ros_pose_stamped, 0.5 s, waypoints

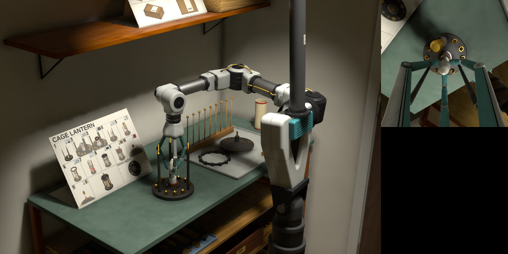R 493 82 108, 2 2 -100, -95 -30 -2, 28, tips 0 -21 199, 17 10 199, -17 10 199. Base. Camera -777 1592 1108, 57 -73 -38, -79 -61 0
pose: {position: {x: 0.4929, y: 0.0823, z: 0.1083}, orientation: {x: -0.807, y: 0.590, z: 0.000, w: 0.013}}
gripper: {position: 0.0277}
thumb: {thumb_x: 0.0000, thumb_y: -0.0213, thumb_z: 0.1990}
index: {index_x: 0.0169, index_y: 0.0096, index_z: 0.1989}
middle: {middle_x: -0.0174, middle_y: 0.0100, middle_z: 0.1993}
base: {forward: 0.0000, left: 0.0000, turn_left: 0.000}

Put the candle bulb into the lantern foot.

pose: {position: {x: 0.4943, y: 0.0813, z: 0.1093}, orientation: {x: -0.807, y: 0.590, z: 0.000, w: 0.013}}
gripper: {position: 0.0344}
thumb: {thumb_x: 0.0000, thumb_y: -0.0252, thumb_z: 0.1991}
index: {index_x: 0.0203, index_y: 0.0113, index_z: 0.1994}
middle: {middle_x: -0.0206, middle_y: 0.0117, middle_z: 0.1997}
base: {forward: 0.0000, left: 0.0005, turn_left: 0.000}
